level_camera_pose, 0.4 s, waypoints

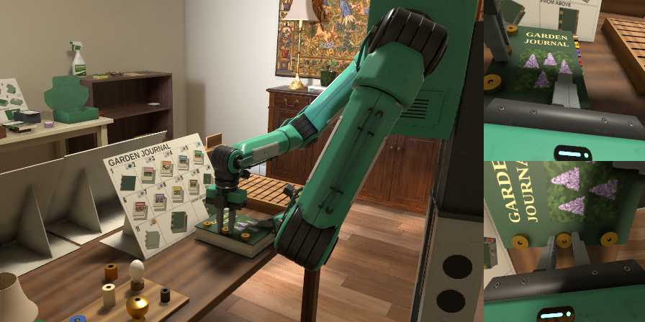R -31 548 1142, 0 100 -1, 91 0 -42, 24. L 80 552 1190, -68 39 62, 67 1 74, 0. Base. Camera 612, 1 29 96, 100 -3 0
R492637536500600499591500458024 L520638548432539562567501574000 B500500500

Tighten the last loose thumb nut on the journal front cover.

R492637536500600499590500456039 L520641547433543560567501574000
